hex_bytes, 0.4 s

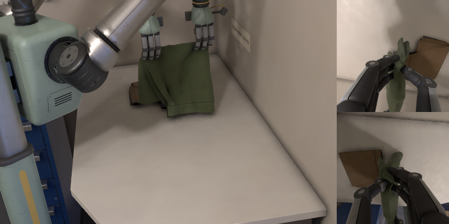R 80 540 1497, -1 100 2, 29 2 -96, 3, tips 0 -15 143, 23 -3 143, 0 6 147, -23 -3 145. L -105 544 1442, 0 100 -3, -27 2 96, 6, tips 0 23 143, 23 5 144, 0 -1 147, -23 4 144. Base. Camera 815, -4 47 88, 100 8 0

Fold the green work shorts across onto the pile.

869A1B7EE80F80A8D7FFF80080080080080080080080080080080080078A68E80B7F78068D1FFF8008008008008008008008008008008008007FF7FF8E8
